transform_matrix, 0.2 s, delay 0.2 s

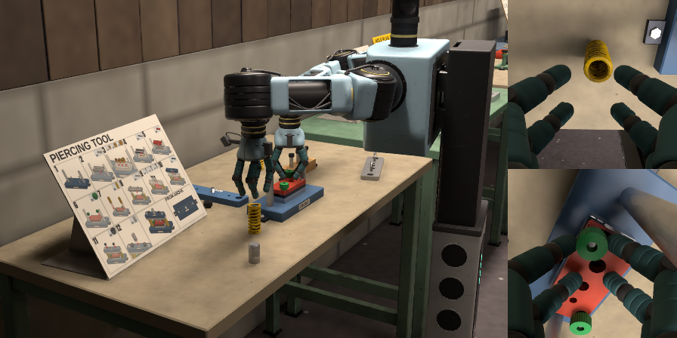R 366 -96 84, 0 0 -100, -94 -34 0, 21, tips 18 -19 131, 19 19 131, -19 17 130, -19 -17 130. L 366 158 119, -1 0 -100, -16 -99 0, 33, tips 19 25 131, 19 -25 131, -19 -25 131, -19 25 131. Base. Camera -237 1608 665, 37 -88 -30, -92 -38 -1
right matrix: 0.341 -0.940 -0.002 0.366 -0.940 -0.341 -0.001 -0.096 0.000 0.003 -1.000 0.084; gripper: 0.021; thumb: 0.018 -0.019 0.131; index: 0.019 0.019 0.131; middle: -0.019 0.017 0.130; ring: -0.019 -0.017 0.130
left matrix: 0.987 -0.160 -0.008 0.366 -0.160 -0.987 -0.001 0.158 -0.008 0.002 -1.000 0.119; gripper: 0.033; thumb: 0.019 0.025 0.131; index: 0.019 -0.025 0.131; middle: -0.019 -0.025 0.131; ring: -0.019 0.025 0.131
base: 0.000 0.000 0.000

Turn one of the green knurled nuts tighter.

right matrix: -0.081 -0.997 -0.005 0.374 -0.997 0.081 0.000 -0.095 0.001 0.005 -1.000 0.083; gripper: 0.004; thumb: 0.018 -0.005 0.126; index: 0.019 -0.001 0.123; middle: -0.019 -0.001 0.123; ring: -0.019 0.002 0.123
left matrix: 0.987 -0.160 -0.008 0.366 -0.160 -0.987 0.000 0.158 -0.008 0.001 -1.000 0.119; gripper: 0.034; thumb: 0.018 0.025 0.131; middle: -0.019 -0.024 0.131
